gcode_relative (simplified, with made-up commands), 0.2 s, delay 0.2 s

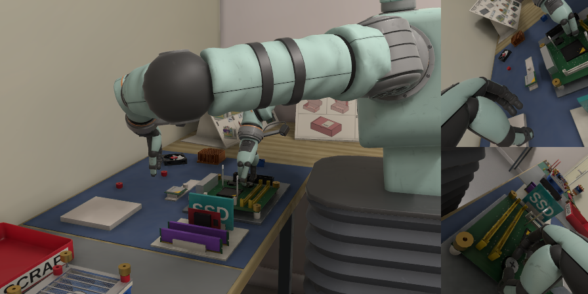R 345 -121 26, -3 -3 -100, 15 99 -3, 7, tips 15 24 91, 15 52 92, 5 36 56. L 497 99 130, 0 0 -100, -35 94 0, 28, tips 13 -19 105, 20 -60 106, 6 -59 105. Base. Camera 82 979 449, 28 -92 -27, -96 -29 0

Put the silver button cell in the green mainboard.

T1 G91 G1 X0.0 Y0.0 Z0.0 A0.0 B0.0 C0.0 S7.4
T1 M100 (thumb) -0.2 -3.9 1.4
T1 M100 (index) -0.1 4.0 1.0
T2 G91 G1 X0.0 Y0.0 Z0.0 A0.0 B0.0 C0.0 S28.0
